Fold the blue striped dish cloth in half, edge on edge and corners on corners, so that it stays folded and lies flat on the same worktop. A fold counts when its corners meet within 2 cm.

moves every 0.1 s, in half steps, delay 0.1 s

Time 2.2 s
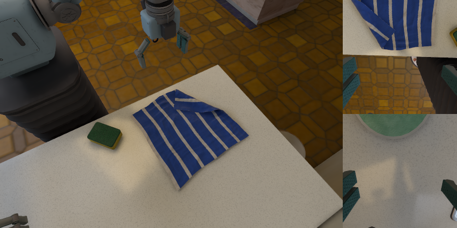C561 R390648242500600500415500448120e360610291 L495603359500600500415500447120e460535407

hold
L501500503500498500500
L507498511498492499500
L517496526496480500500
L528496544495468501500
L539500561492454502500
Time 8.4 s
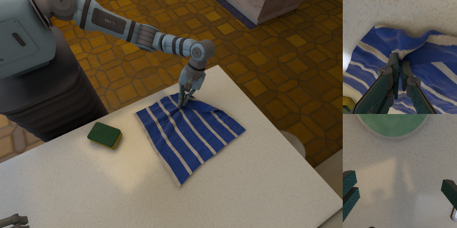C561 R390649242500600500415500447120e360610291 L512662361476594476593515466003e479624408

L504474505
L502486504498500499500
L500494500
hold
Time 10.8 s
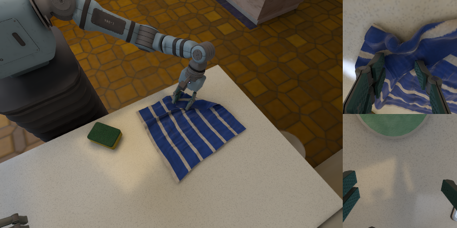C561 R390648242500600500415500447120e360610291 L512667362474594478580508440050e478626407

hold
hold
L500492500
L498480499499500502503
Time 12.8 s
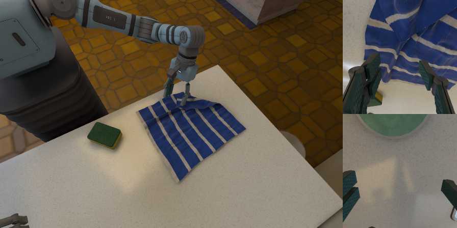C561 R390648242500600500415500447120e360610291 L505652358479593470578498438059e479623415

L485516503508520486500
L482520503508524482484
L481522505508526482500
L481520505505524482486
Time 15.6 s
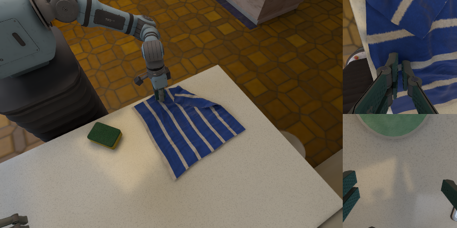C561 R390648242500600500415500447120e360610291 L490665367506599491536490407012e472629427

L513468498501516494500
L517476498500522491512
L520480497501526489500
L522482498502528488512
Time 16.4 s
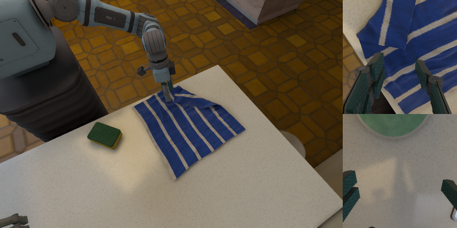C561 R390648242500600500415500447120e360610291 L498656366517598490500489401051e475625425

L515488497501522489500
L513490498500516491500
L507494499500508496500
hold
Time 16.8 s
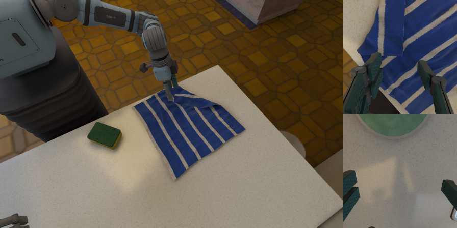C561 R390648242500600500415500447120e360610291 L501654366521597488488491401056e476624425

hold
hold
L501502498502510501497
L501506498503520499494
L502510497505528499500
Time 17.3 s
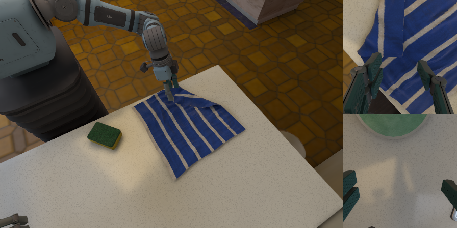C561 R390648242500600500415500447120e360610291 L501654366520597488483491402051e476624425

L505514496505532499496
L506514494505536499500
L506514497505536499497
L506512497507536499500
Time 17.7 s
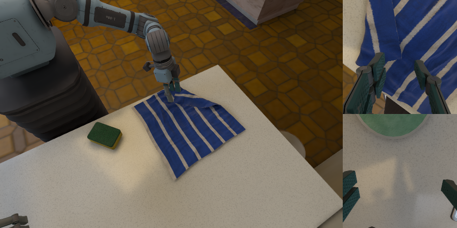C561 R390648242500600500415500447120e360610291 L502657365518598487460495408044e475626424

L505512496507536499496
L506514494506536497500
L506514494506536497496
L505514496505534499500
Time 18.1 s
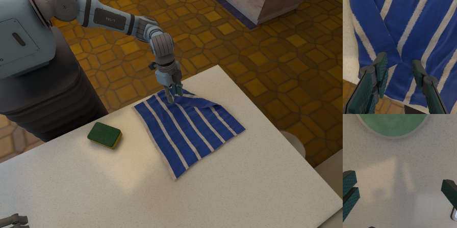C561 R390648242500600500415500447120e360610291 L503660364516598488438500421037e474628422

L505514496505534499500
L505514496505532499500
L505516496505528499500
L503520499504516498500
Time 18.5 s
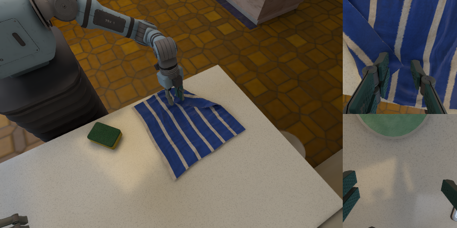C561 R390648242500600500415500447120e360610291 L504662363513598488422503437034e474630420

L500522500501506498497
L500520500
L500516500500500500500
hold
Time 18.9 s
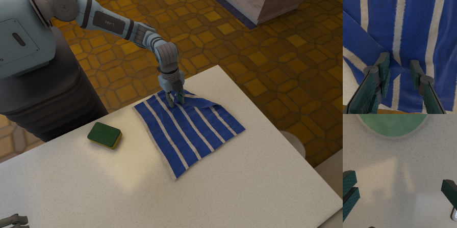C561 R390648242500600500415500447120e360610291 L505667363513598489418504443032e472632419

hold
hold
L500502500
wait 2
L501502503500506500490
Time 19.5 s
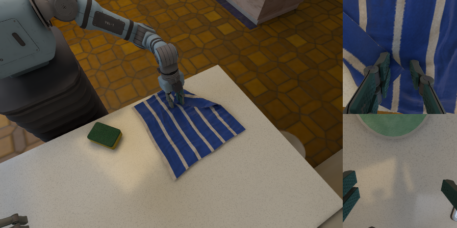C561 R390648242500600500415500447120e360610291 L505668363513598489418505443031e472633419

L502502504501510498490
L504502505501516498490
L504502505501518498490
L503502506503518499490
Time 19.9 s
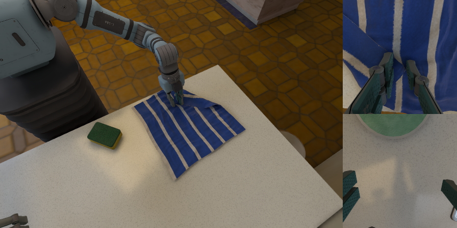C561 R390648242500600500415500447120e360610291 L505668363513598489414506449021e472632420

L503502506503518499494
L504502505501514498500
L506502506501510498495
L505500507501506498500
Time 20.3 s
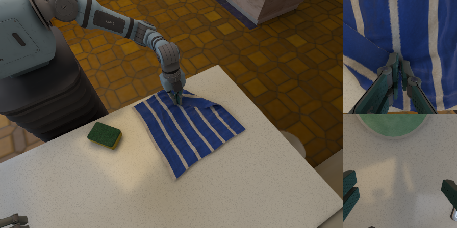C561 R390648242500600500415500447120e360610291 L506668365513598488408507460002e473631422

L505500507501506498500
hold
L502502501500504500500
L500502500500504500500
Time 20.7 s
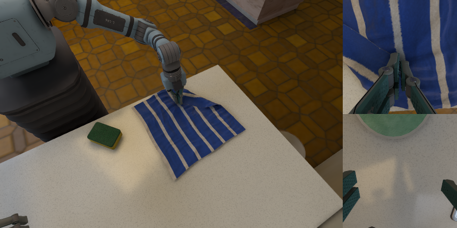C561 R390648242500600500415500447120e360610291 L507668366513598489407508464001e473630423

L500500500
hold
hold
L501484503503506499500
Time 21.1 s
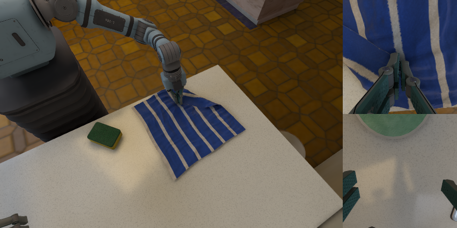C561 R390648242500600500415500447120e360610291 L507668366513598488407508465001e473630423

L499466506503512499500
L495448513504518500500
L492436518504522500500
L489430519506524501500
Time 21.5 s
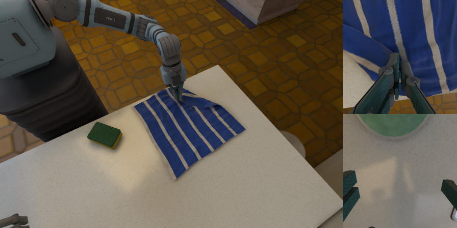C561 R390649242500600500415500447120e360610291 L506658368513599490403510477001e476624425

L488438514504524500500
L483456493499526502500
L479476468492528502500
L475494447486528504500
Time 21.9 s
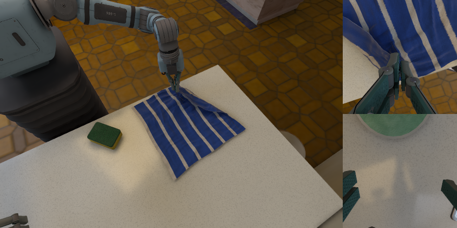C561 R390648242500600500415500447120e360610291 L503649367510599487401510494001e478620424

L471504433484528504500
L466510435484528504500
L461514443485528503500
L449518464490526501500
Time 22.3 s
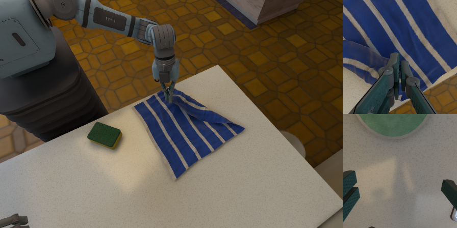C561 R390649242500600500415500447120e360610291 L496650354504597475401507513001e476627416

L437520485494526499500
L433522501498524496500
L432522507499524497500
L443520507500520500500
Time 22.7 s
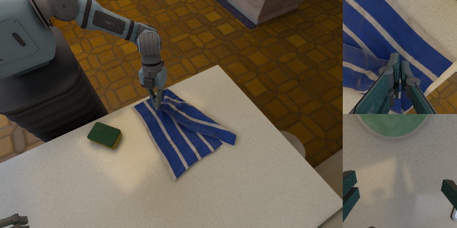C561 R390648242500600500415500447120e360610291 L485654352502596472405511528001e474631417

L459514504502516501500
L477508503
hold
hold
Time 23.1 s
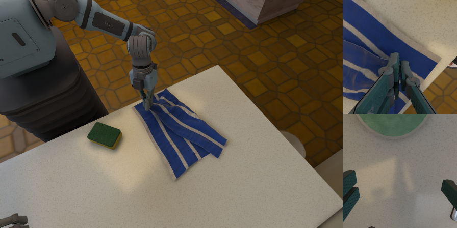C561 R390648242500600500415500447120e360610291 L477657353500596473408511537001e471634419

hold
hold
L495504497
L487508495497500501500
